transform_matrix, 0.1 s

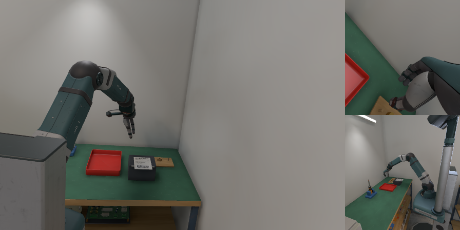R 718 -128 142, 4 -24 -97, 99 11 2, 41, tips 15 19 125, 21 75 125, 4 76 126. Base. Camera -516 -307 594, 97 -1 -26, 2 -99 13
matrix: -0.106 0.993 0.044 0.718 0.964 0.114 -0.242 -0.128 -0.245 0.017 -0.969 0.142; gripper: 0.041; thumb: 0.015 0.019 0.125; index: 0.021 0.075 0.125; middle: 0.004 0.076 0.126
base: 0.000 0.000 0.000

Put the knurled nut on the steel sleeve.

matrix: 0.026 1.000 -0.005 0.721 0.980 -0.026 -0.196 -0.184 -0.196 0.001 -0.981 0.120; gripper: 0.042; thumb: 0.015 0.018 0.125; index: 0.021 0.076 0.125
